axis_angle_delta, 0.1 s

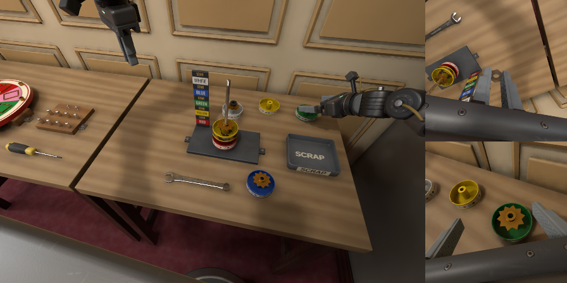R 787 -196 87, 59 57 -57, 69 -72 0, 109. L 538 344 317, 0 0 -100, 59 80 0, 16. Base. Head 15 50. Camera 124 19 567, 62 17 -77, 26 -97 0

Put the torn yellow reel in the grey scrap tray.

right position: -3.7 3.4 1.5; rotation: 0.19 -0.01 0.98 0.2
left position: 0.0 0.0 0.0; gripper: 0.0
base: 0.0 0.0 0.0
